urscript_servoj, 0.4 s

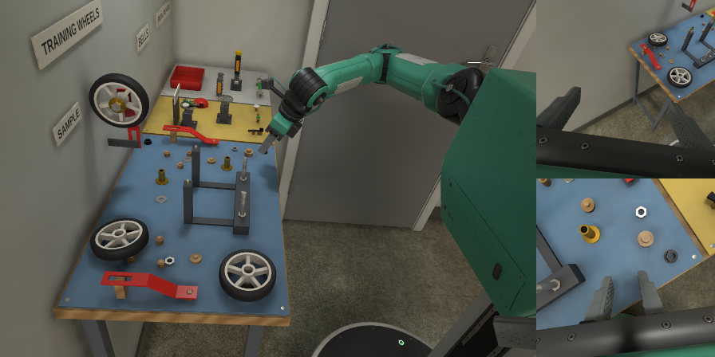R joints 20 80 -26 132 -124 83 71, 463 -420 902, 37 -15 -92, -40 -92 -1, 31. L joints 27 72 30 144 -80 90 16, 378 316 1208, 71 -39 -59, -59 -79 -18, 110. Torso joints 596. Base. Camera 552 392 1413, -11 -79 -61, -99 4 13
servoj([0.3431, 1.3885, -0.4618, 2.3080, -2.1559, 1.4542, 1.2338]) # right
rq_move(183) # right
servoj([0.4647, 1.2516, 0.5248, 2.5105, -1.3889, 1.5693, 0.2782]) # left
rq_move(0) # left
set_torso([0.596])
set_base([0.000, 0.000, 0.0000])

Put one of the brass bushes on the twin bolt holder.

servoj([0.4390, 1.2388, -0.4992, 2.2256, -2.2228, 1.5723, 1.2013]) # right
servoj([0.4645, 1.2523, 0.5225, 2.5094, -1.3902, 1.5678, 0.2774]) # left
set_base([0.000, 0.000, 0.0005])
